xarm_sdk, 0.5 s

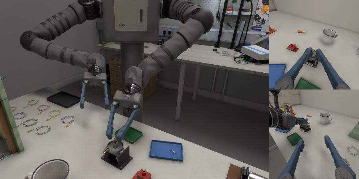R 544 -125 94, 89 16 -42, 24 -96 16, 80. L 720 -21 83, 85 -26 -45, -30 -96 -1, 16. Camera 1195 63 469, -90 -4 -43, -4 100 0
right.set_servo_cartesian([544.2, -124.9, 93.9, 159.4, -63.3, 32.9])
right.set_gripper_position(547)
left.set_servo_cartesian([719.6, -20.7, 83.1, -179.3, -63.1, -17.8])
left.set_gripper_position(110)

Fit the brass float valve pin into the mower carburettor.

right.set_servo_cartesian([544.2, -124.8, 93.9, 159.4, -63.3, 32.9])
left.set_servo_cartesian([713.3, -18.3, 98.4, -179.4, -63.1, -17.7])
left.set_gripper_position(103)
